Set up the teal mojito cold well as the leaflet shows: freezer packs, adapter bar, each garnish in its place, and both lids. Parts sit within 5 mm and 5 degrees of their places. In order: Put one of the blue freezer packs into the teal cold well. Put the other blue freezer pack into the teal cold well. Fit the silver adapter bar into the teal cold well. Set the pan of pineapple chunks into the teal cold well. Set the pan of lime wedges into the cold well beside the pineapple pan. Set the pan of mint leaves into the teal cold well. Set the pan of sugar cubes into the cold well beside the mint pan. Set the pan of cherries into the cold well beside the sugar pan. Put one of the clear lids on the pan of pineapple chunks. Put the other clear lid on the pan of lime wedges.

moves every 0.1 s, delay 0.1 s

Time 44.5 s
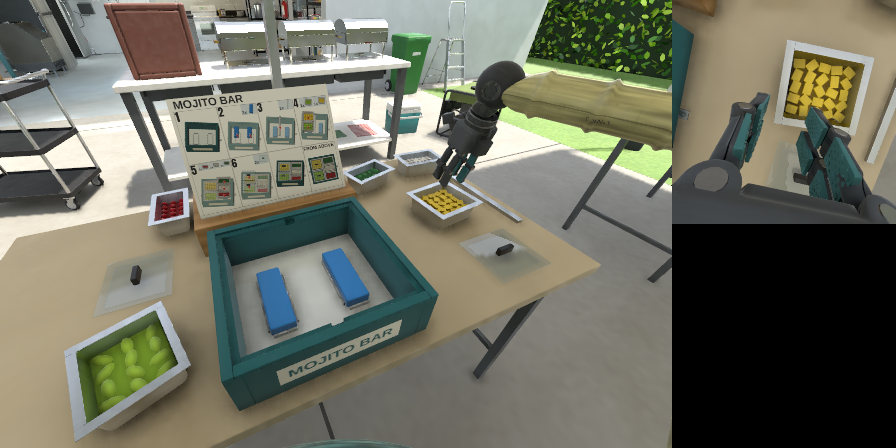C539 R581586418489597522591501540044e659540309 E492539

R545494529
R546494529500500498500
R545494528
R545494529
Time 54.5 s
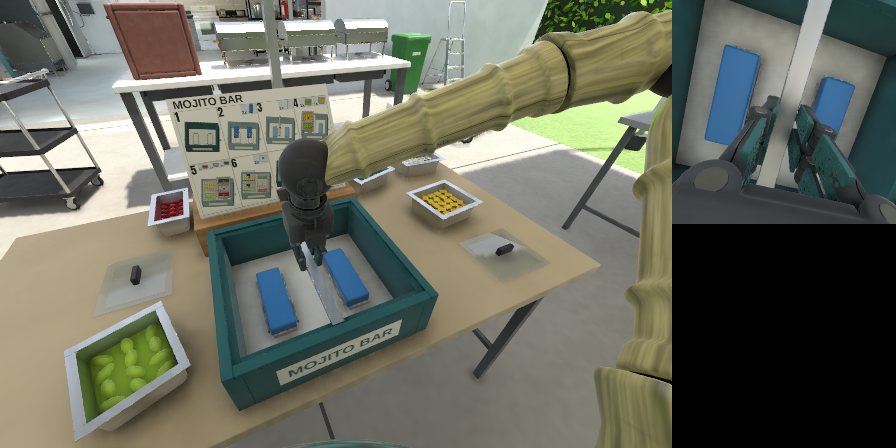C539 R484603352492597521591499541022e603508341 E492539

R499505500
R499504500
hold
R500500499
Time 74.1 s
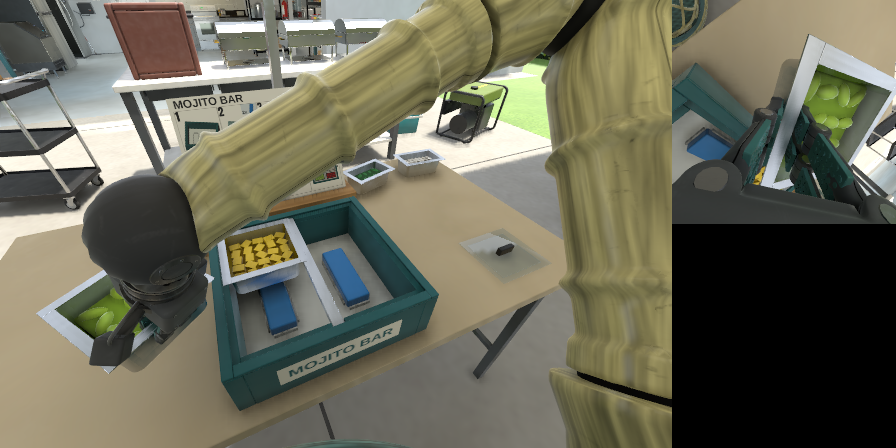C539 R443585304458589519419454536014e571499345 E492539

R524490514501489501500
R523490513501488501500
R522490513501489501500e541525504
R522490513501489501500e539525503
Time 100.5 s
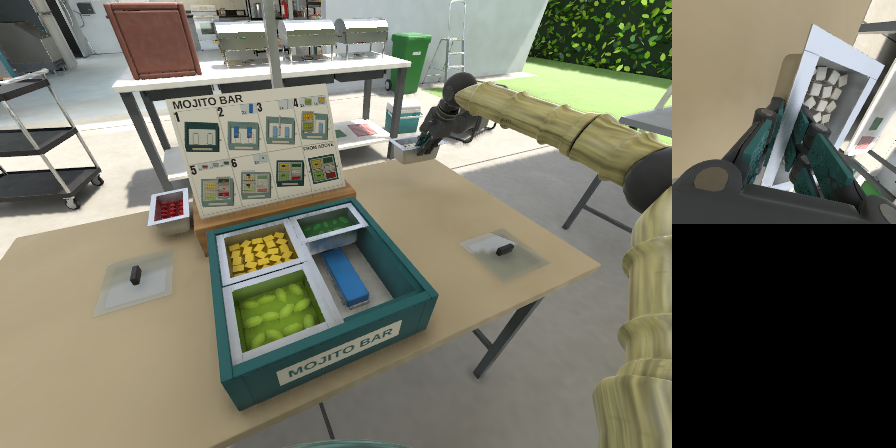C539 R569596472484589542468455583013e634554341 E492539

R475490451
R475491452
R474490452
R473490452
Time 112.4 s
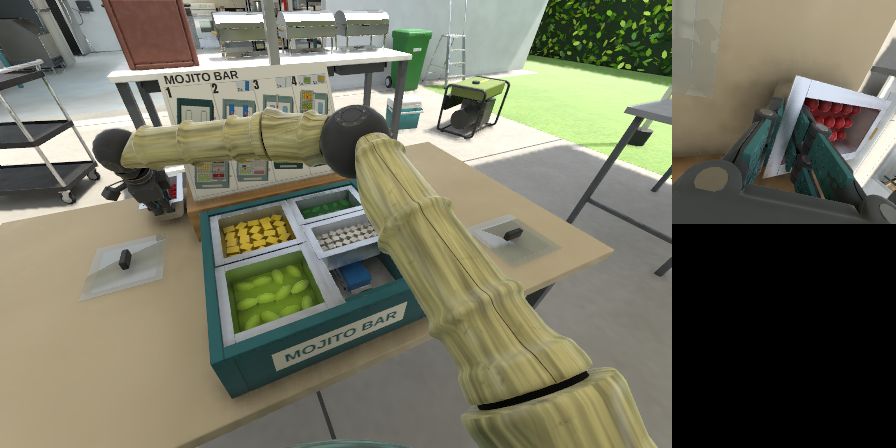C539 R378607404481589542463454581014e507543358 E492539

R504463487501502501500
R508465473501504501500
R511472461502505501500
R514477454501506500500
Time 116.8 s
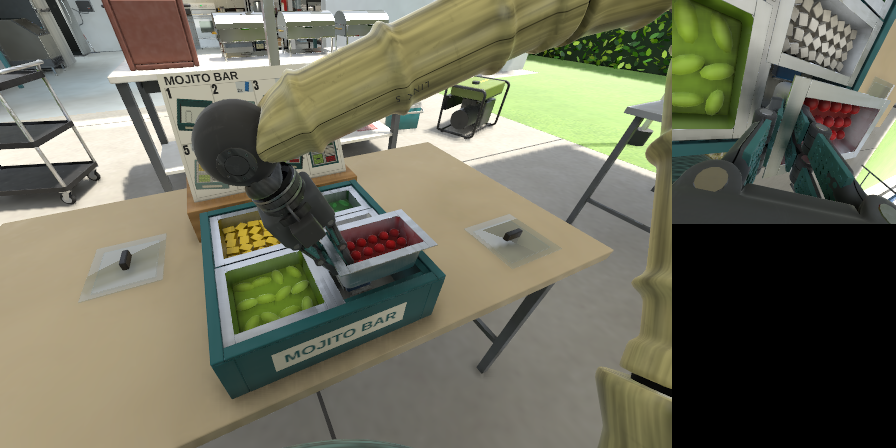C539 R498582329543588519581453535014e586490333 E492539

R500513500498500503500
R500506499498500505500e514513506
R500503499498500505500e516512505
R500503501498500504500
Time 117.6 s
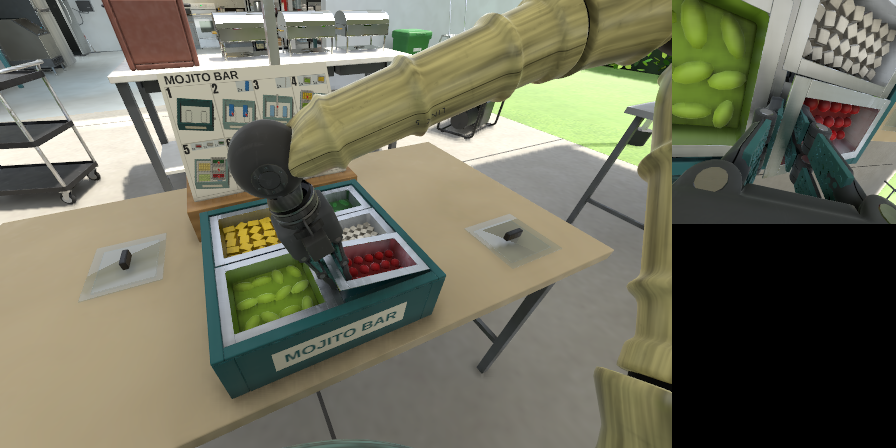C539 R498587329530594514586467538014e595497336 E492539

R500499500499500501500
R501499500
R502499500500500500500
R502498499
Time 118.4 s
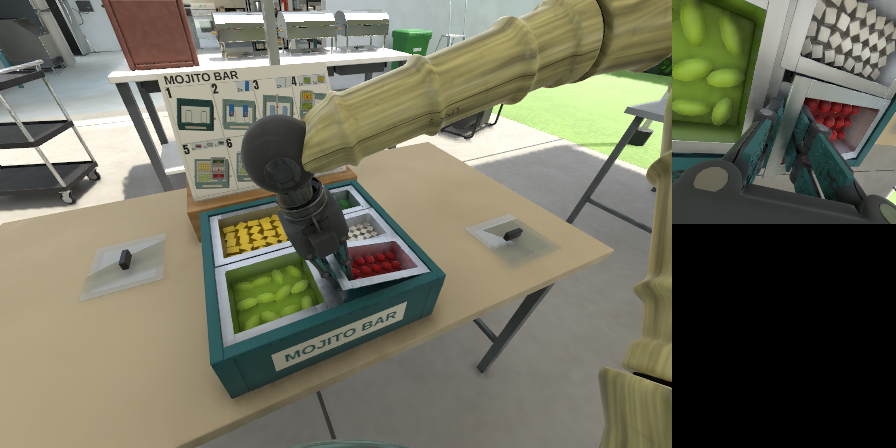C539 R499588329527595512587470539014e599499336 E492539

R500500500500500500510
R500500500500500500504
hold
R499499499
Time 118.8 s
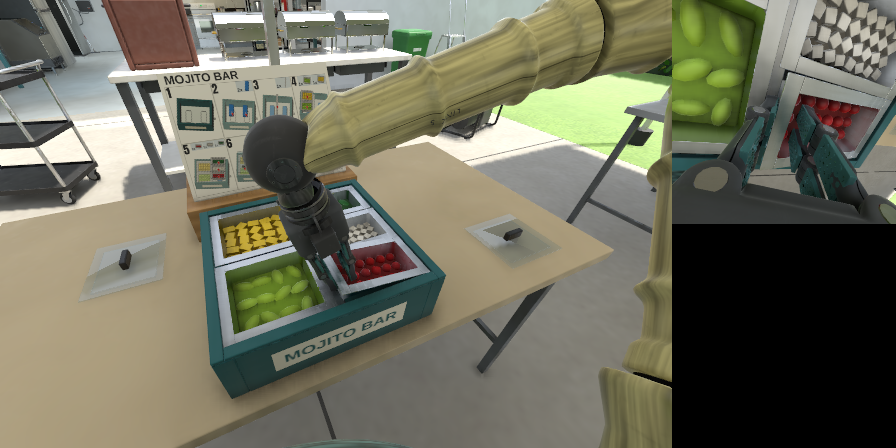C539 R499588329527596512587471539019e599499336 E492539

hold
R500500499
R499500499
R499499499
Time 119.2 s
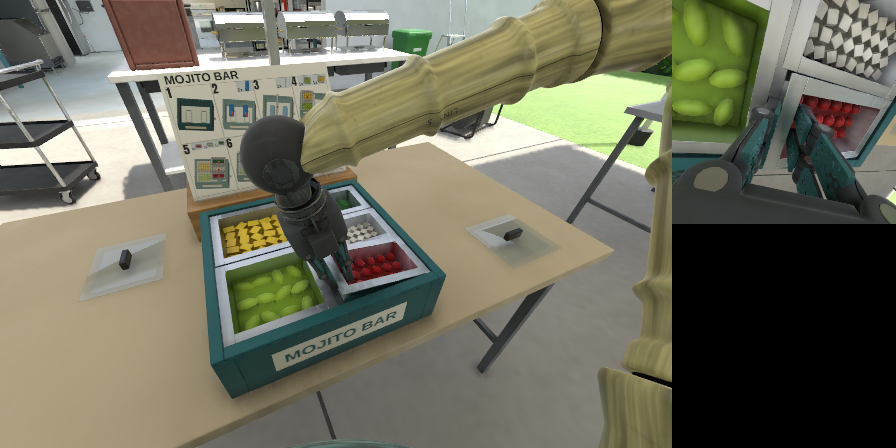C539 R499588329527595512587470539018e598499336 E492539

R499499499
R498499499
R497500499
hold
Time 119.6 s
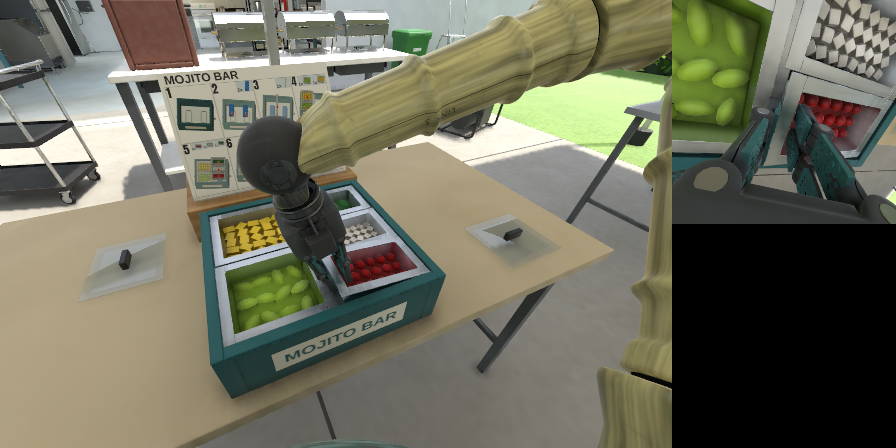C539 R498588328527595512587470539018e597498336 E492539

R498499499
R498499499
R498500499
R498500499
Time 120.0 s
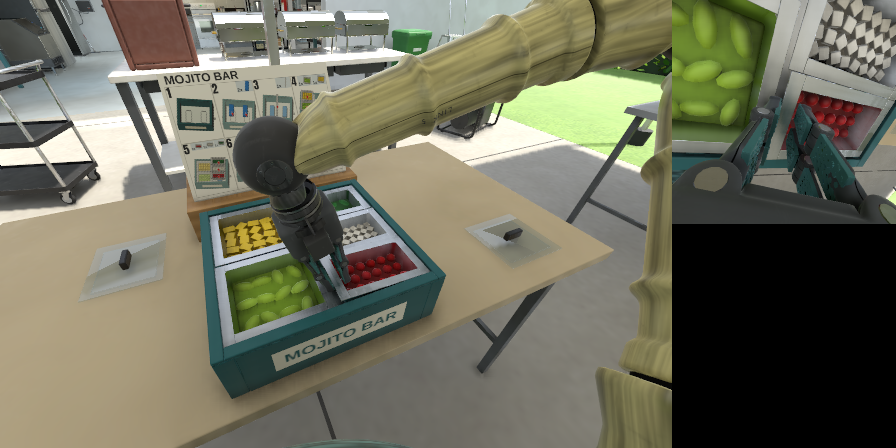C539 R497588328527595512587470539018e596498336 E492539

R498500499
R498500499
R498500500
R498500500
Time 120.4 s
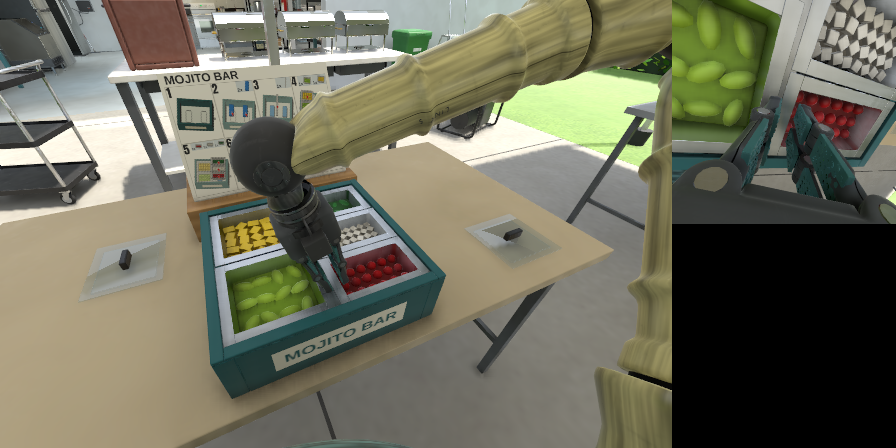C539 R496588328527595512587470539018e595498336 E492539

hold
hold
hold
R500494500
R500485500
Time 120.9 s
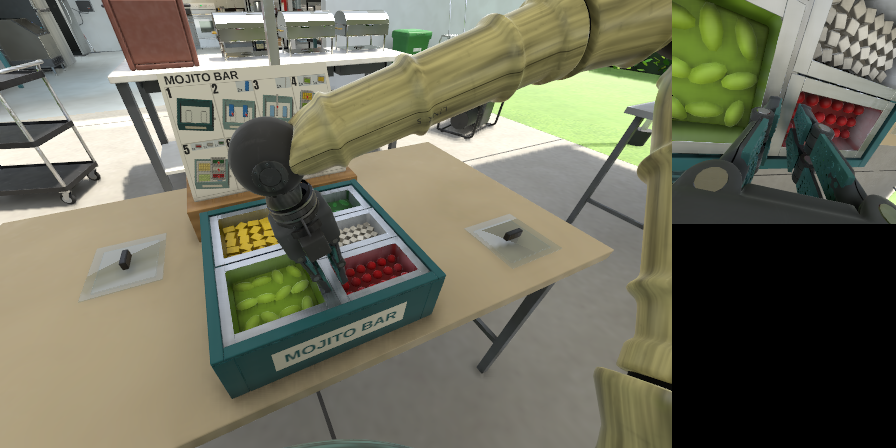C539 R496587328527595512587470539018e595497336 E492539

R500473500
R503465501501501500518
R517470508502507500500e525496484
R534481517503513501500e539505483
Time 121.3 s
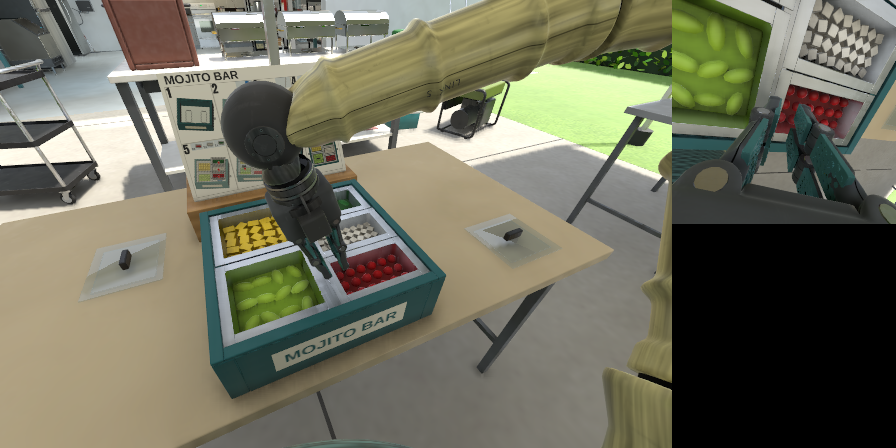C539 R499574329527595512589470534036e602494330 E492539

R545495523504516502500e547511482
R547503523505517502500e548516482
R547506523506518501500e546519482
R548506524506518501500
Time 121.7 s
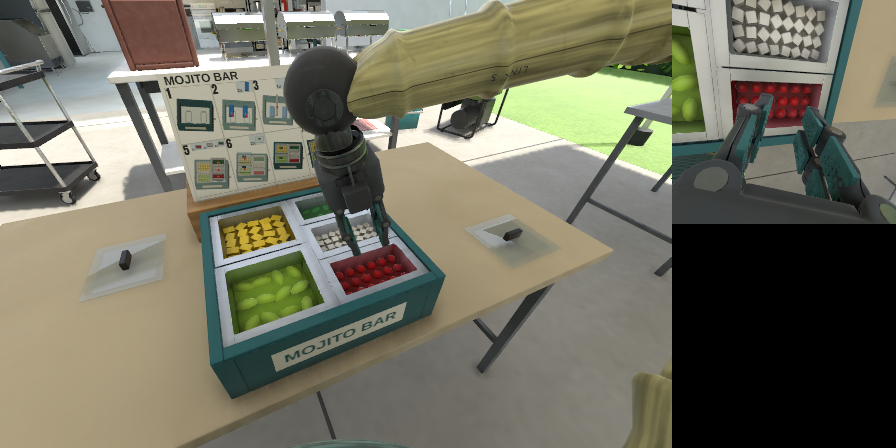C539 R519574339527596512596472509036e622501322 E492539

R549506524505518501500
R549506523505518501500
R549507523506518501500e540526479
R549507524506518502500e538529480
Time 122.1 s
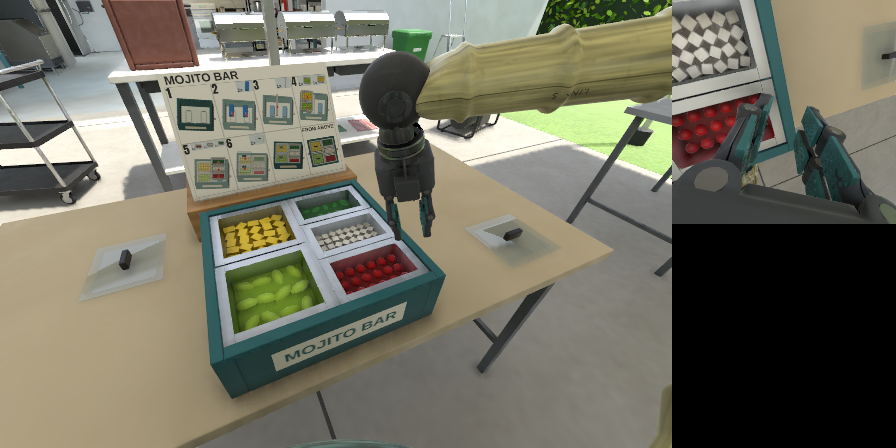C539 R538576349527596511596475484036e641511313 E492539

R548507524506518502500e535528479
R548506524506518501500e531527479
R547506524505517501500e527527480
R548507524505518501500e525527481
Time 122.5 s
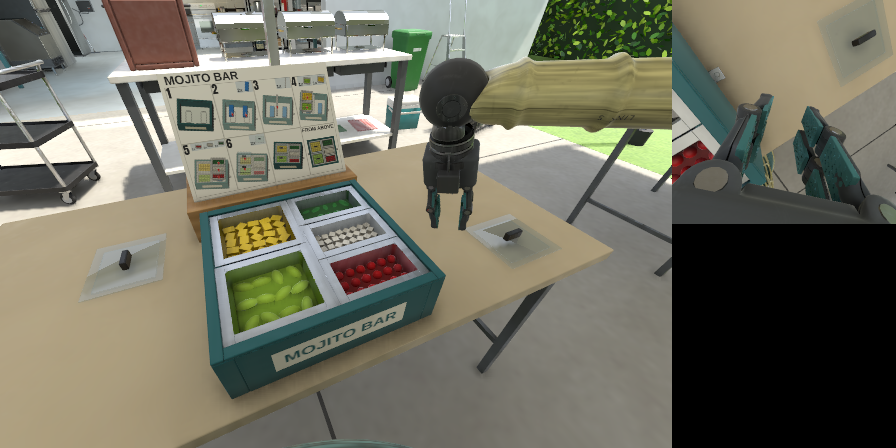C539 R559579360526596512588481457036e656524304 E492539

R548506524506518501500e523527482
R548506524506518501500
R548506524506518501500
R548506524506518501500
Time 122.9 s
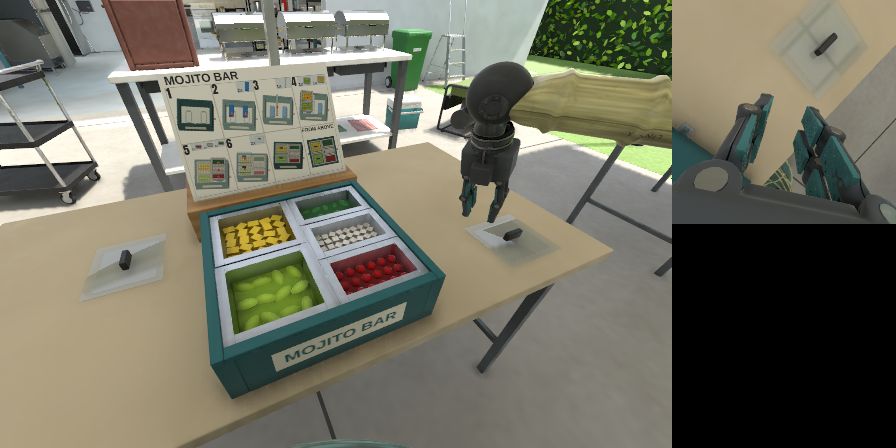C539 R582582372526596512572489431036e665535295 E492539

R548506524505518501500
R548508524505518501500
R546513524506517500500
R542519521505515500500
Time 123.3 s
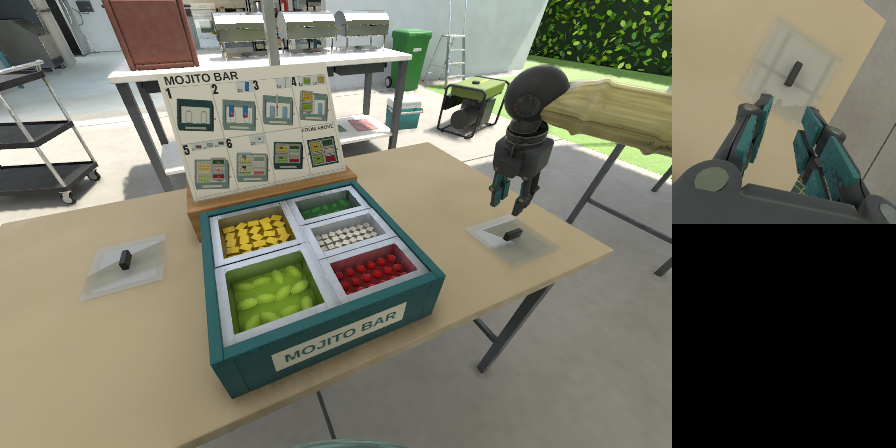C539 R601585381526596511554495416036e671545290 E492539

R529529515504511500500
R515535508503506500500
R506528503
R501517501
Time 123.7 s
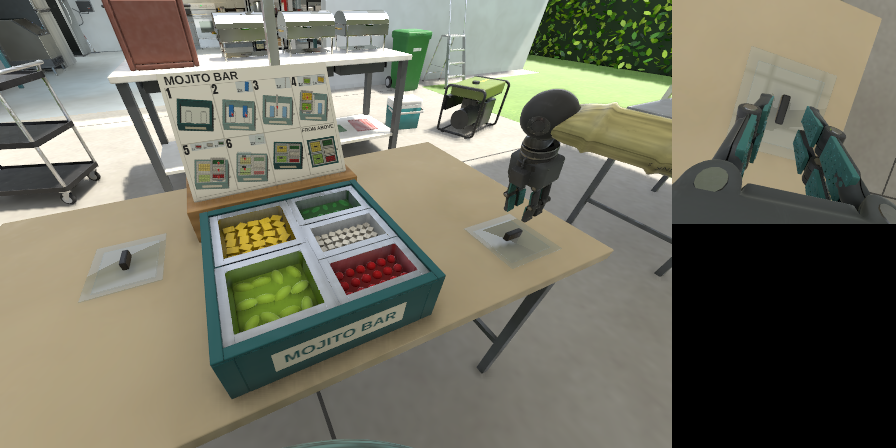C539 R612598387526596512541500409036e673551288 E492539

R499508500
R499503499
hold
hold
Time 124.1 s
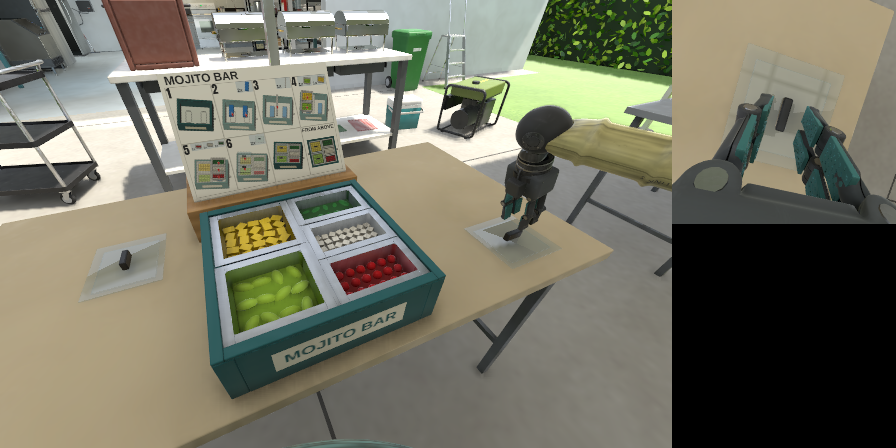C539 R612601387527596512542500409036e673552287 E492539

hold
hold
R499499500
hold
R499499500
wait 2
R500503499500501500500
R502507499
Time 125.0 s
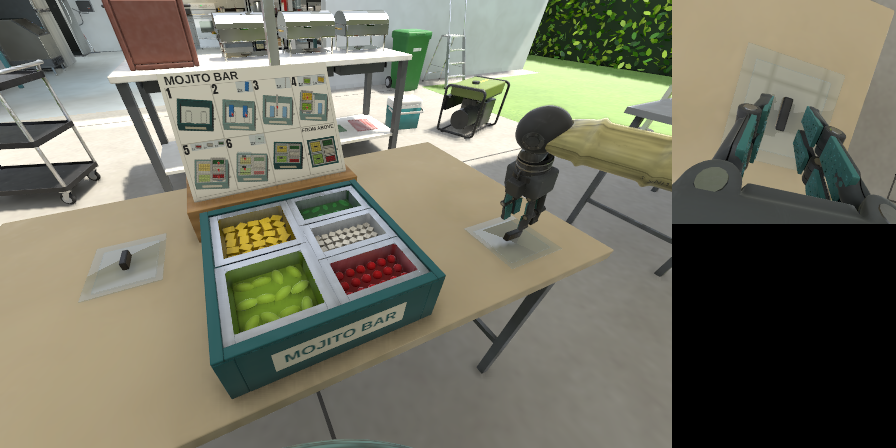C539 R612601387527596512541500409036e673552288 E492539

R503514500
R504518500
R503519500
R502517500
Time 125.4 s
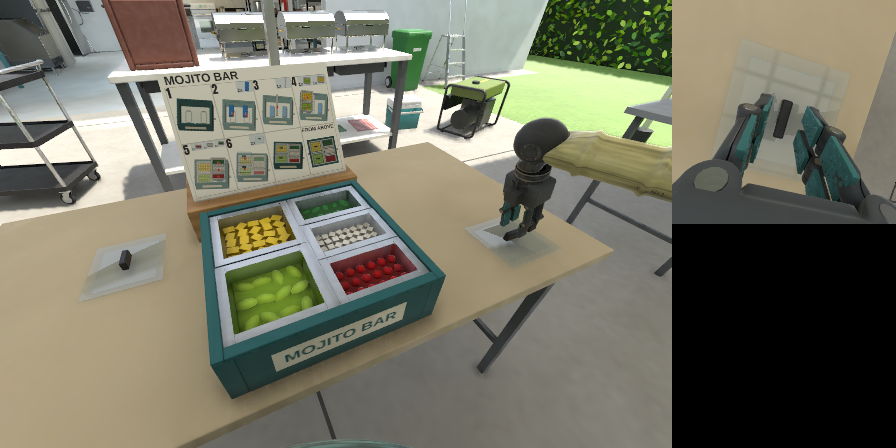C539 R613608387527596512541500409036e674554287 E492539

R501512500e502508499
R500506500
hold
R499500500
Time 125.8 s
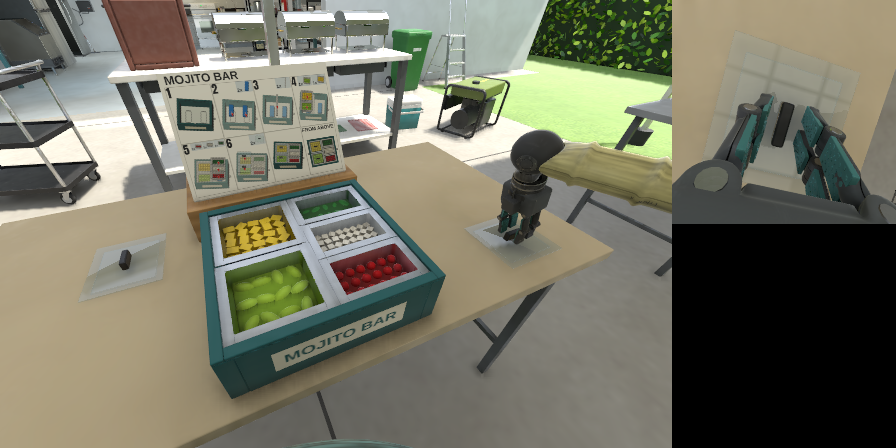C539 R614612387527596512541500409036e674556287 E492539

R499499500500500500464
hold
hold
hold
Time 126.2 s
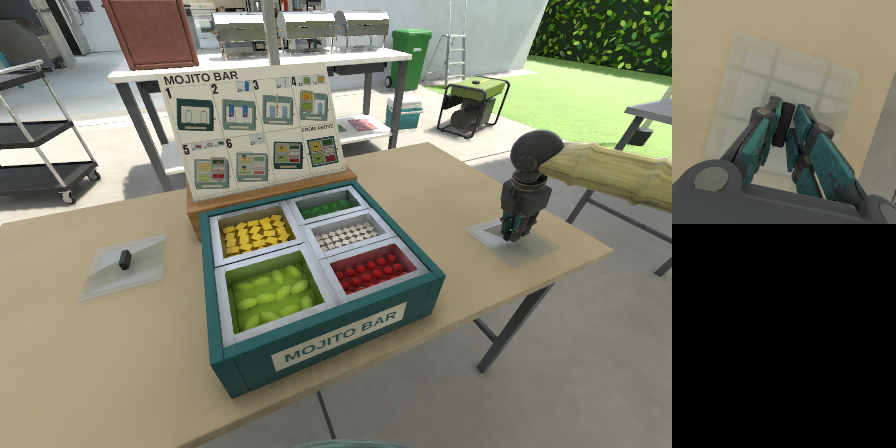C539 R614612387527596512541500409014e674556287 E492539

hold
hold
R499494500
R499486500
R499473500
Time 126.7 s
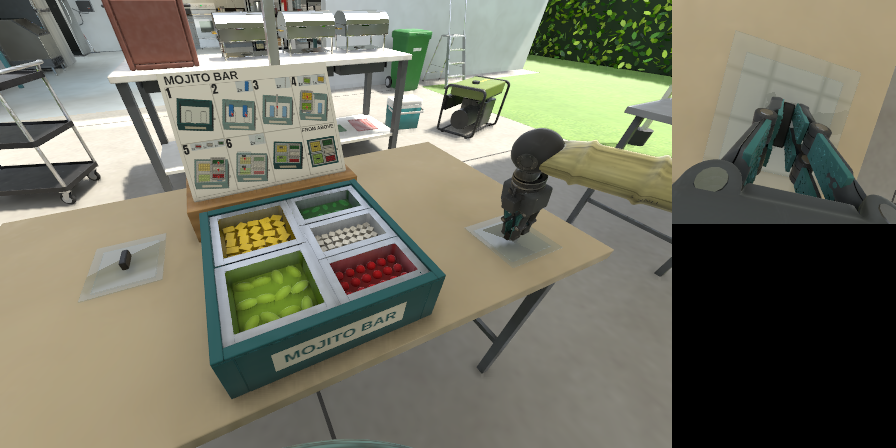C539 R614609387527596512541500409013e674556287 E492539

R498462499
R493454499
R485451498
R473457497
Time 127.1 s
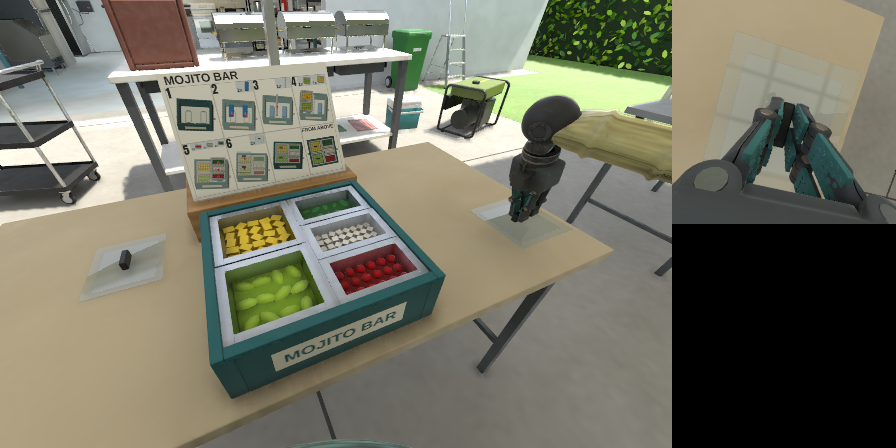C539 R611591387526596512541500409013e672549288 E492539

R462466495
R455478493500501500500
R450488492
R448494492e479475523
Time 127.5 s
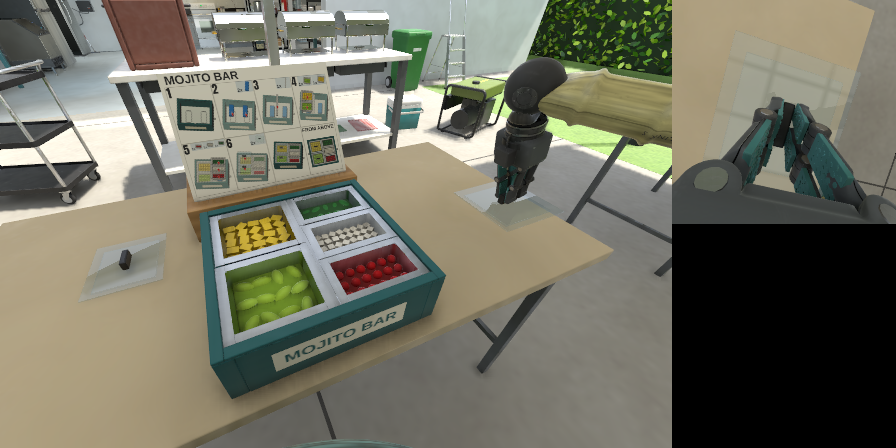C539 R592580384527595512540500408013e665536296 E492539

R447495493e477476525
R446496493
R445496493
R446496492
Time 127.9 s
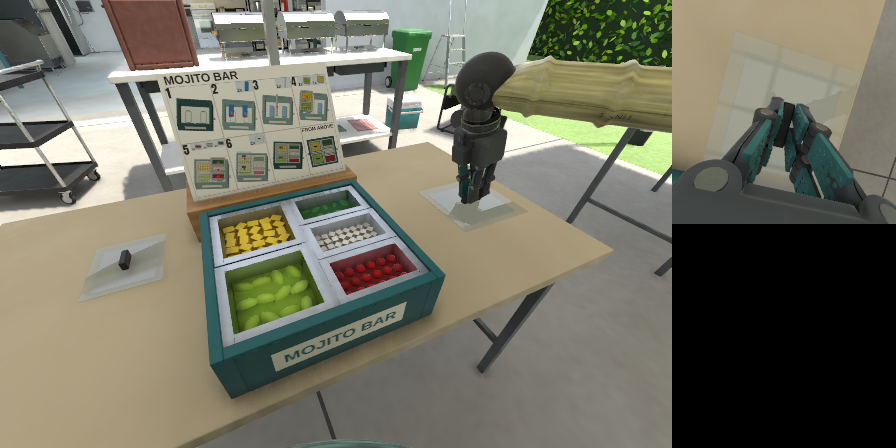C539 R569579380527595512540500408013e654524307 E492539

R447496492
R447496492e467477524
R447497493e465479525
R446497493e462479524
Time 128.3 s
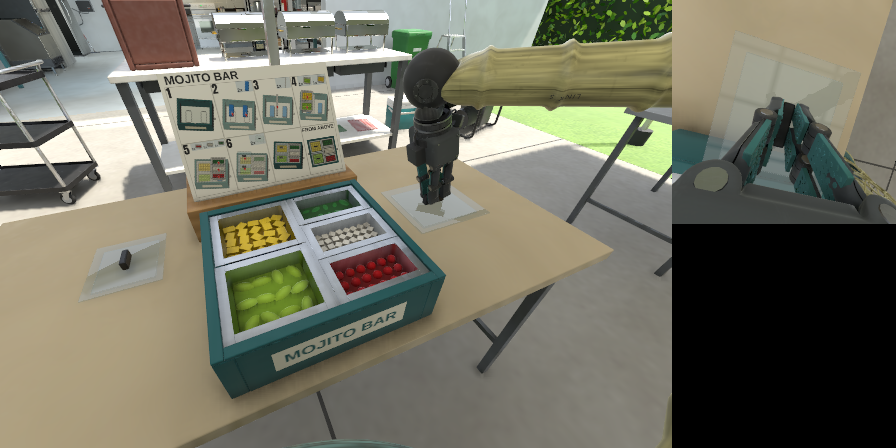C539 R546577377527595512540500408013e638513317 E492539

R446496492501500500500e460479523
R447496492
R447496493
R447496493
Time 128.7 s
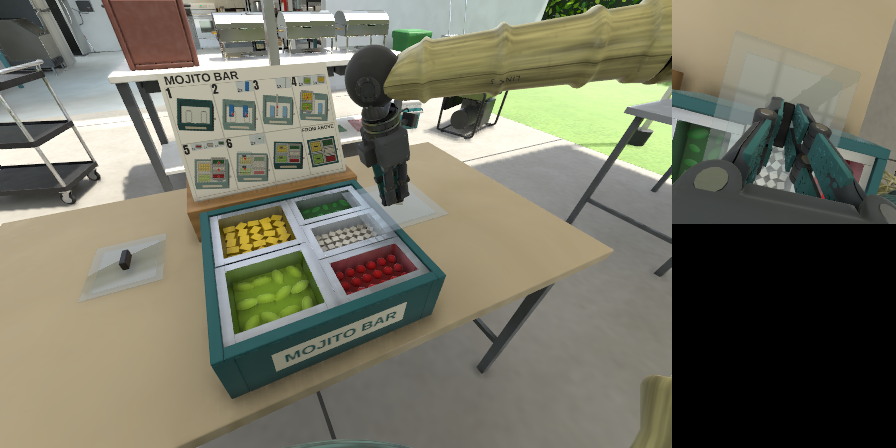C539 R523575373528595513540501408013e619503326 E492539

R447497493e456486518
R447497492e455489518
R447496493e454489516
R446496493e453489514
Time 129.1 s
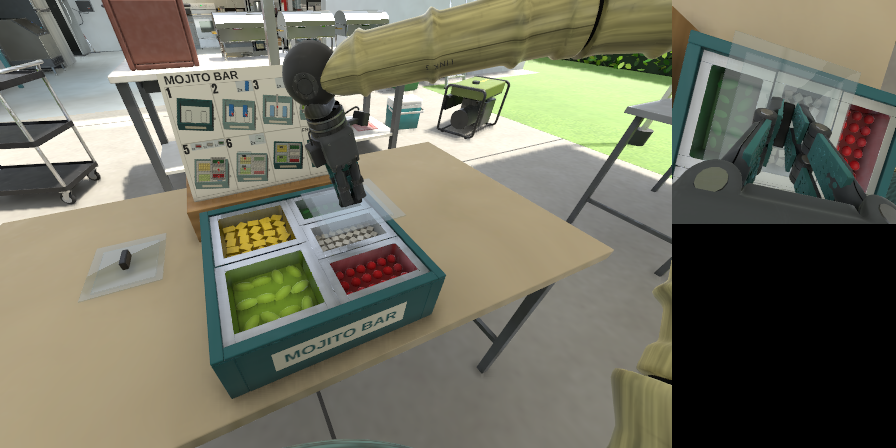C539 R497574369528595513540500408013e599497334 E492539

R446496493e452490512
R447497493e451492510
R447496493e451493508
R447496492e451495507
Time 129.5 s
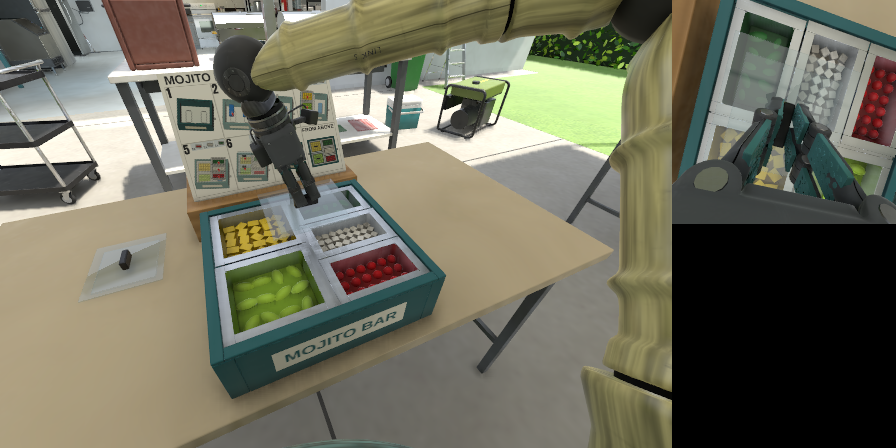C539 R477572365528595512540500408013e577493338 E492539

R448497493e452496506
R453501494e456499505
R462505495e464502504
R478509497
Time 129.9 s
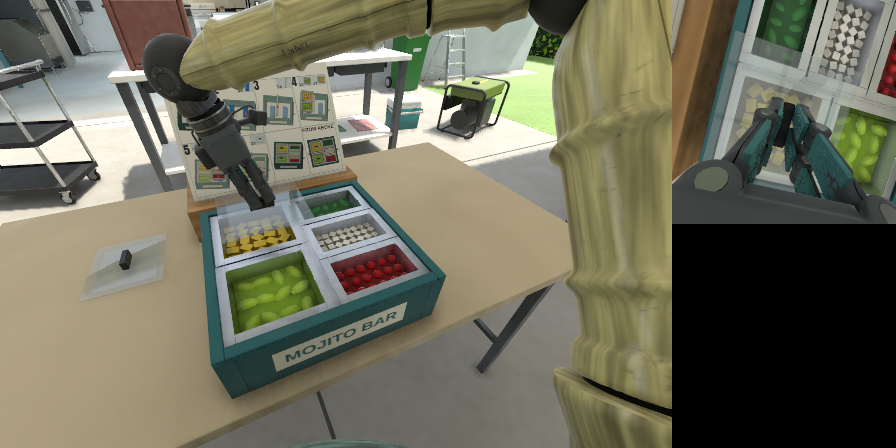C539 R457573362528595512540500408013e558492340 E492539

R492511499
R499507500
hold
hold
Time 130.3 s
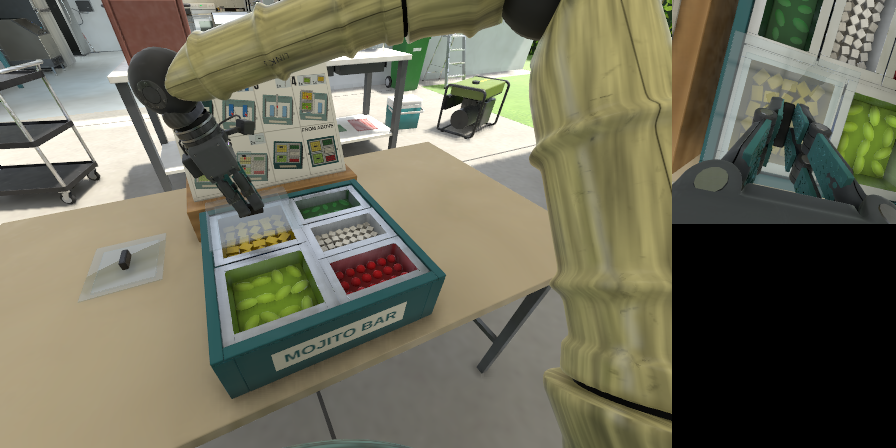C539 R454576362527595513540501408013e555493341 E492539

hold
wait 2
R501500500
hold
hold
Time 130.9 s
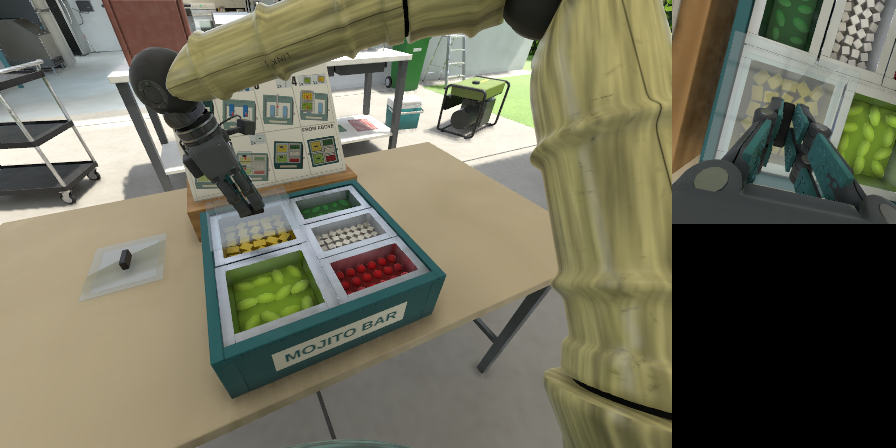C539 R455576362527595513540501408013e556493341 E492539

hold
R500502499499499499500
R501506498498499498500
R501512498498500498500
R501515499498500498500
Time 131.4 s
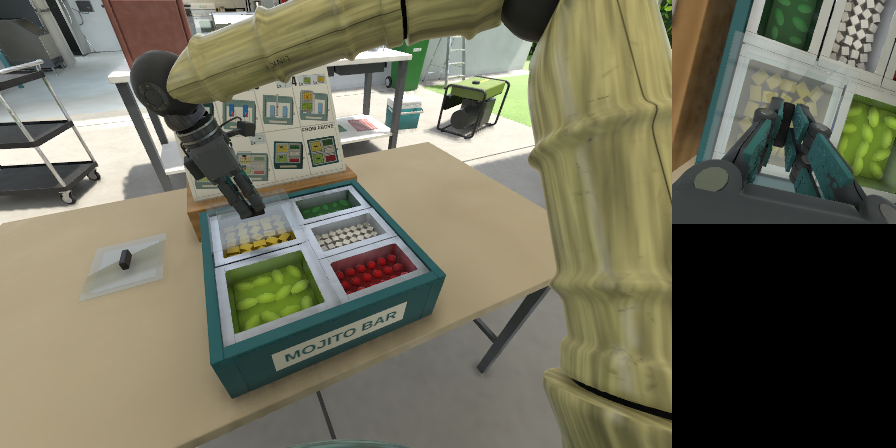C539 R455579362529595511541498409013e554494342 E492539

R500513499
R500509500
R499504500
R498501501
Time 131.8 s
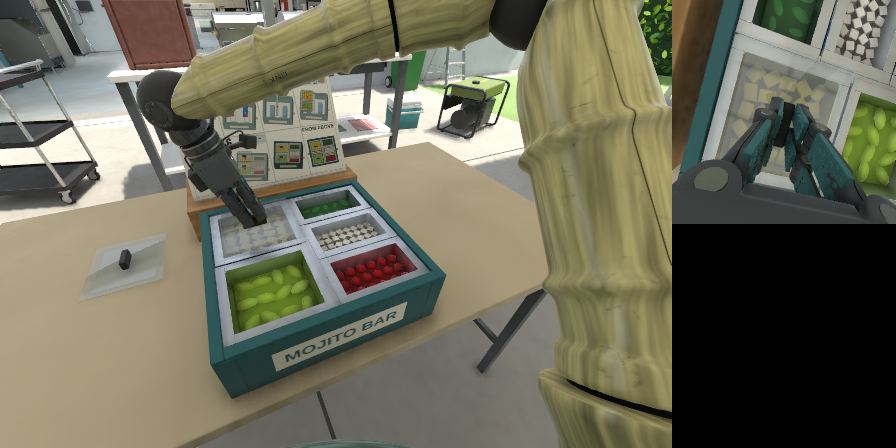C539 R455583362530595510541496409013e553496343 E492539

R497500501
R497500501
R499501500501500501500
R501502499501500502500
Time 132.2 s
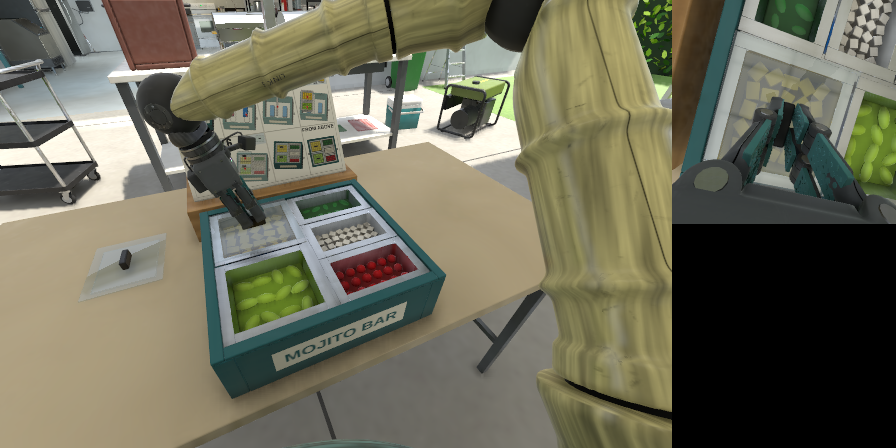C539 R454584362530595510541497409013e553496343 E492539

R502503498501500503500
R502503499
R501502499500500501500
hold
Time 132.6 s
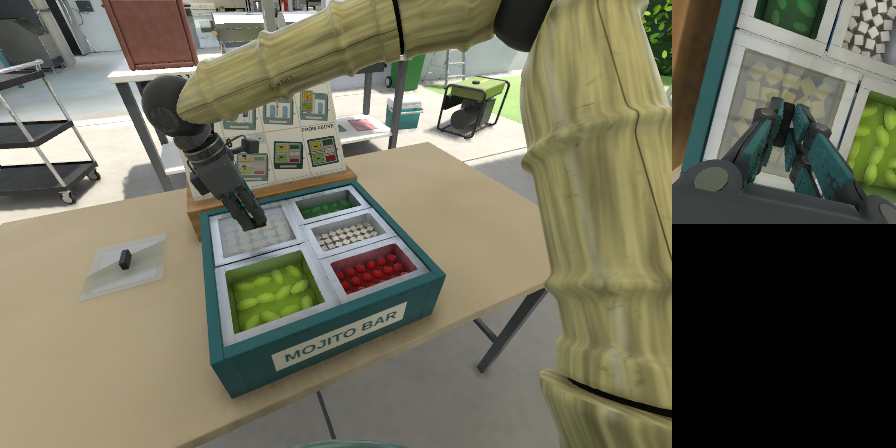C539 R455585362527596512541500409013e555496343 E492539

R500501500
hold
R500501500500500501516
hold
hold
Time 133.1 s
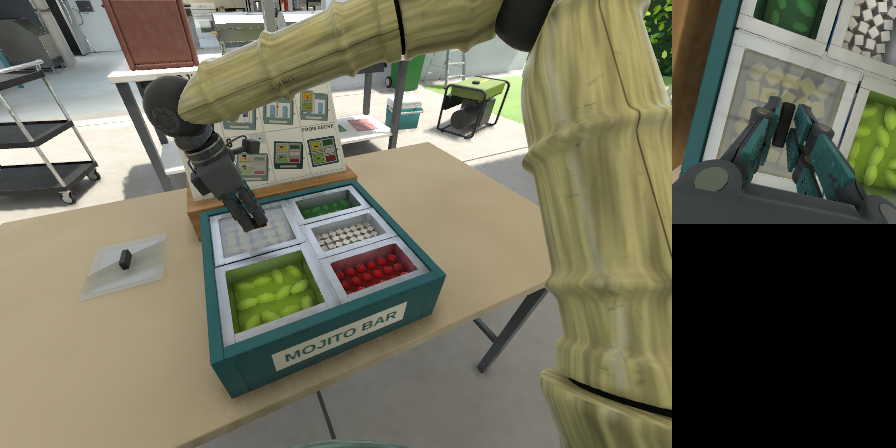C539 R455585362526596512541500409030e555496343 E492539

hold
hold
R500495500
R500487500e503498499
R500475499e504494495
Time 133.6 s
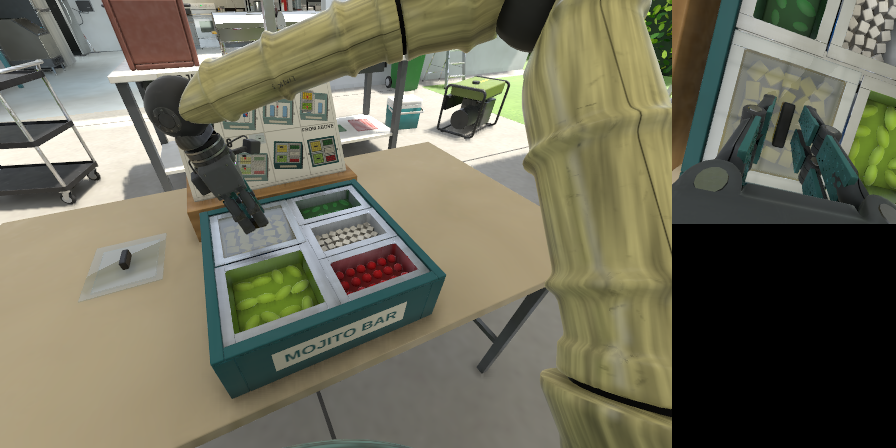C539 R455582362526596512541500409030e556496343 E492539

R498467500500499500506e502490492
R488471500500494500500
R478482500500488499500
R471497500501484499500
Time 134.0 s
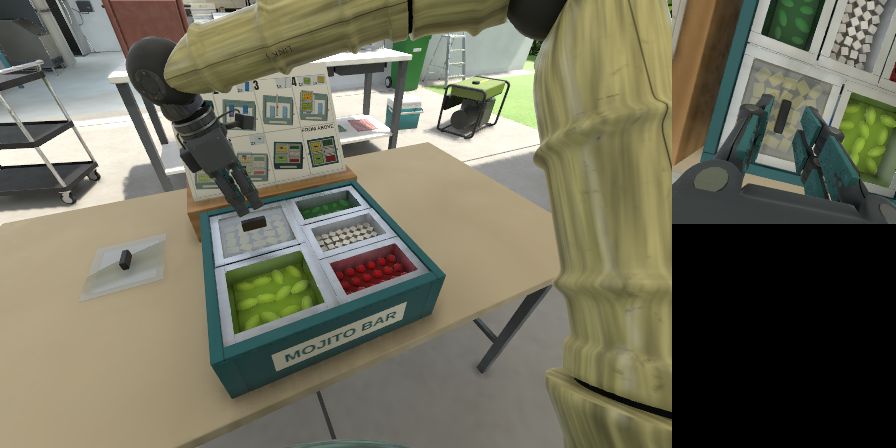C539 R451571362525596513547500412036e553493341 E492539

R470507500501483500500
R470511499501482500500
R468512500501482500500e477512508
R466511499501482500500
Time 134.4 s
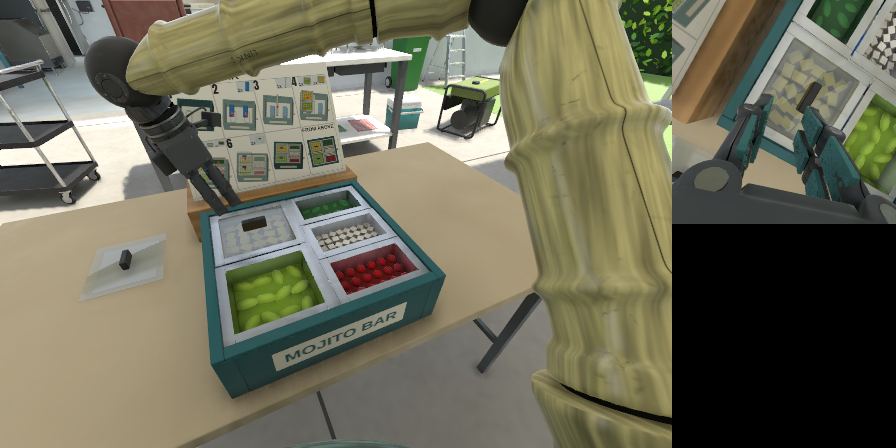C539 R436575361521596521571500429036e543496343 E492539

R468511499501482500500
R469511499501482500500
R468511499501482501500
R468511499501482501500
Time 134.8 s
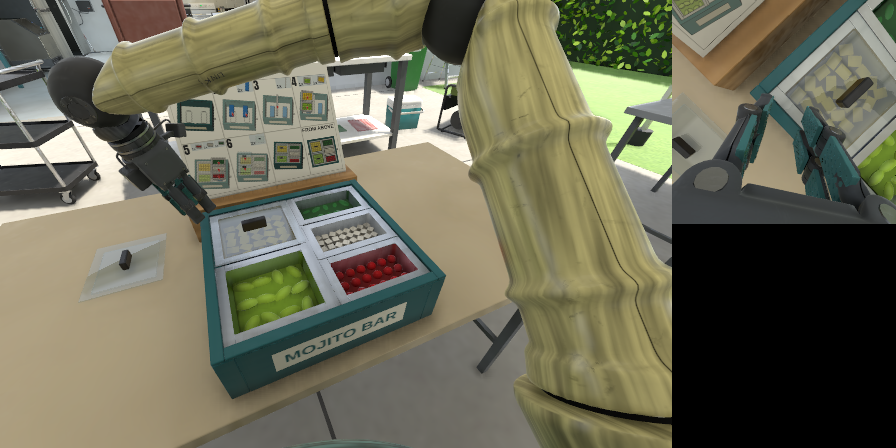C539 R424579361516595526585500448036e532501345 E492539

R468511499501482500500
R468511499501482500500
R468511499500482500500
R469511500500482501500
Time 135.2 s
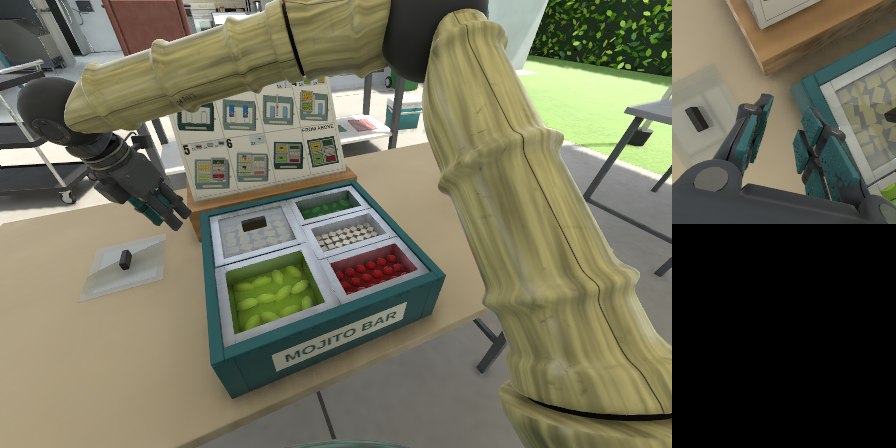C539 R410584360508595530596500473036e523507346 E492539

R469511500501482501500
R468511499501482500500e481517504
R468511499501482500500
R468512499501482501500
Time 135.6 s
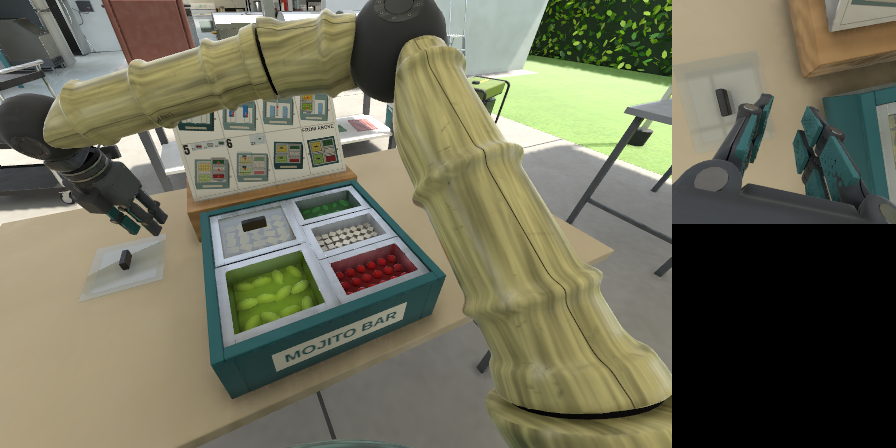C539 R396588360500595531600500500036e514514348 E492539

R469511499501482501500
R469510499501482500500
R469511500501482500500
R473516499501484501500
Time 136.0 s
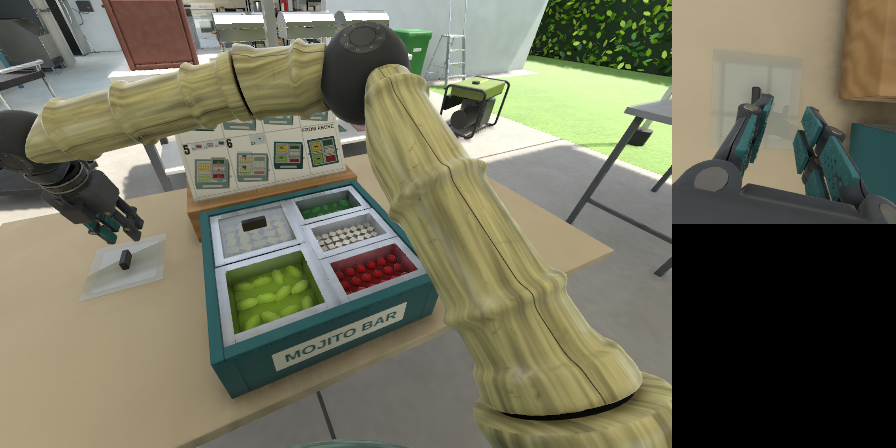C539 R382593359492595531596499527036e505521348 E492539

R479520499501488501500
R489518500500494501500
R497514500500498501500
R501508500
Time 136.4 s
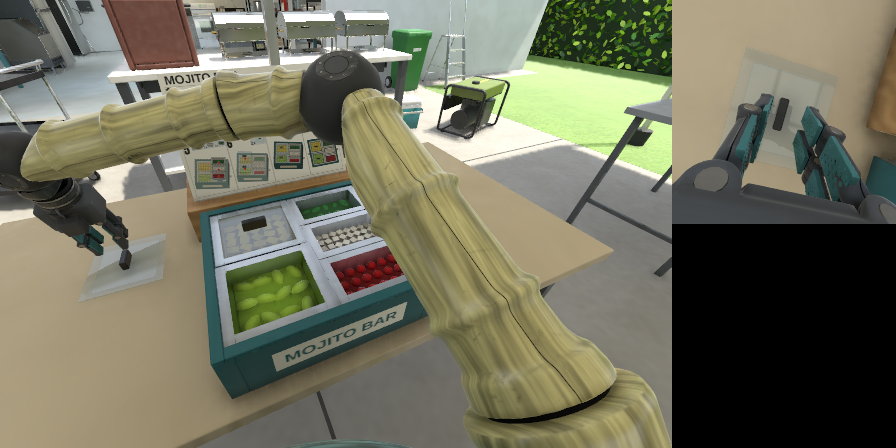C539 R375601359487595530591500541036e501526349 E492539

hold
hold
hold
R499505501
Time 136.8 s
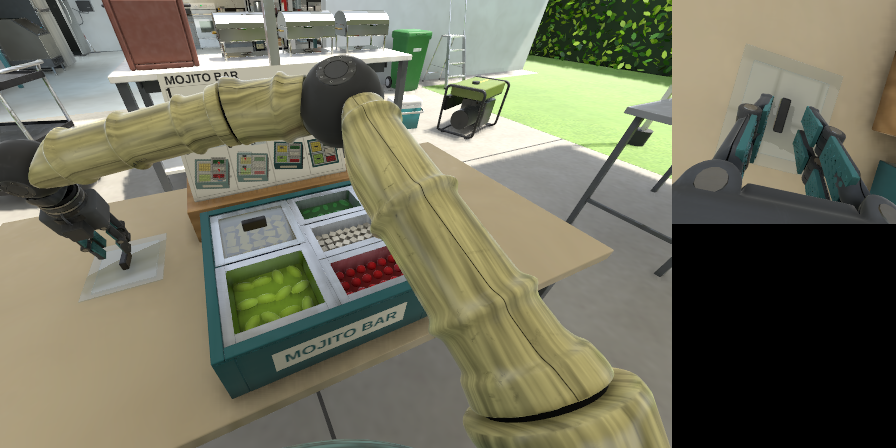C539 R375602359486594530591500541036e501527349 E492539

R498512503
R498520504500501500500
R499523503
R499519502
